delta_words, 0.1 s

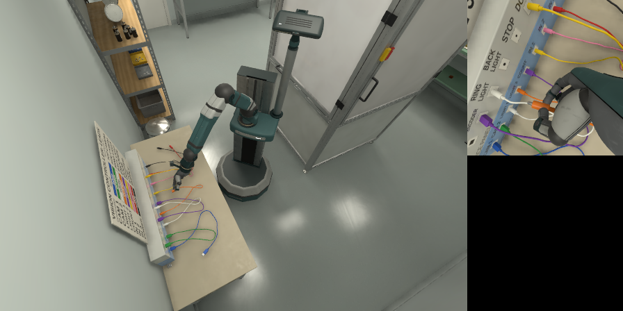R -313 1107 470, -15 41 -90, -44 78 44, 0, tips 18 37 106, 19 60 107, 6 45 62. Base. Camera 1283, 1 84 54, 100 -1 0

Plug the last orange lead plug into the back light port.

R left 34 down 9 near 1 tipnear 1 cw 7 tipright 4 open 1t501509496i501492496m500500500
